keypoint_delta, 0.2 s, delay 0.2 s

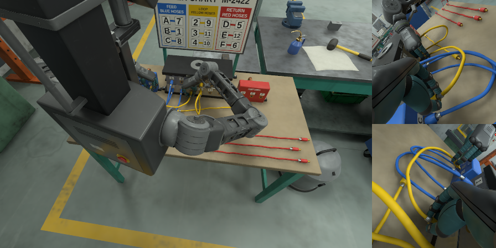R 20 781 769, 6 99 10, -99 5 11, 11, tips 15 30 125, 24 55 125, 6 58 126, -10 43 55. L -208 736 778, 3 100 6, -100 3 6, 10, tips 14 -30 124, 24 -54 126, 6 -57 125, -10 -43 56. Base. Camera 1652, 0 82 58, 100 0 0

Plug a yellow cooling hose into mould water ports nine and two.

R501499500492499519514498516t500517495i499494498m499492496r500500500 L500500500510499500490500501t502490498i498507498m500503499r500500500 B500500500
